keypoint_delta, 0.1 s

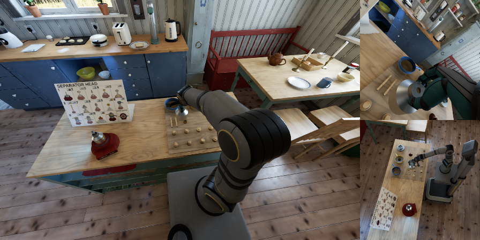R 9 503 478, 0 100 0, -4 0 100, 32, tips 12 17 104, 20 61 106, 5 62 105. Base. Head -8 52. Camera 725, 0 79 62, 100 0 0

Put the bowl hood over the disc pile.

R439485470498501513500501484t501516496i499492498m500493498 B500500500
